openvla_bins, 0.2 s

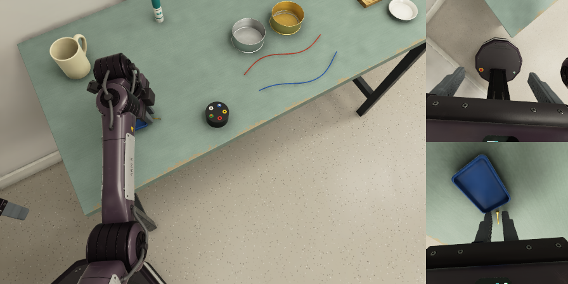R -174 -73 875, 18 37 91, 3 -93 37, 17. L -386 106 555, 0 37 93, 96 26 -11, 110. Camera 808, 0 -37 -93

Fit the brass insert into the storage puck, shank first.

128 128 130 128 128 128 38 128 128 128 128 128 128 255
